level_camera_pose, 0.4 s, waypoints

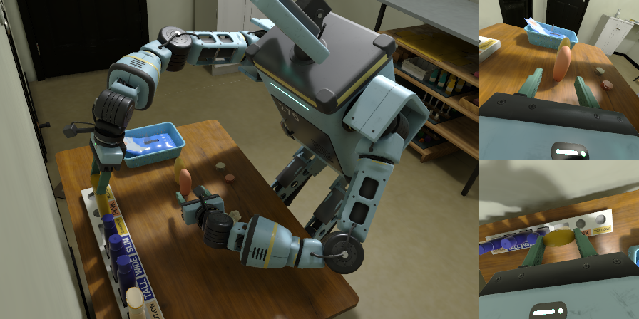R -301 700 756, -27 95 -15, -47 1 88, 56. L -82 836 873, -41 24 88, 91 0 42, 64. Base. Camera 1598, 5 62 78, 100 -7 0
R425675439473595485453501588056 L480709468459524588591500542064 B500500500

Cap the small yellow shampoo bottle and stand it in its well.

R423682438472595484453501588046
